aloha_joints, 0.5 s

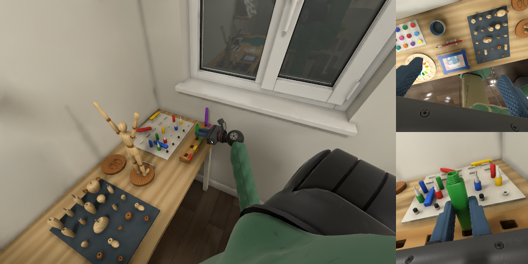R joints -4 5 32 113 74 -64 -59, 659 -450 875, 87 46 -18, 47 -89 0, 21. L joints 144 61 -115 120 123 -99 56, 563 311 1410, 0 0 -100, 0 -100 0, 110. Torso joints 748. Base. Head -37 43. Camera 125 -47 1512, 58 -43 -69, -60 -80 0
[2.516, 1.060, -1.999, 2.091, 2.149, -1.720, 0.977, 1.00, -0.078, 0.087, 0.563, 1.979, 1.284, -1.125, -1.037, 0.19, 0.748, 0.000, 0.000, 0.000, -0.640, 0.759]

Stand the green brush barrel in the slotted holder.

[2.516, 1.060, -1.999, 2.092, 2.149, -1.720, 0.978, 1.00, -0.080, 0.090, 0.560, 1.957, 1.309, -1.128, -1.067, 0.16, 0.748, 0.000, 0.000, 0.000, -0.639, 0.759]
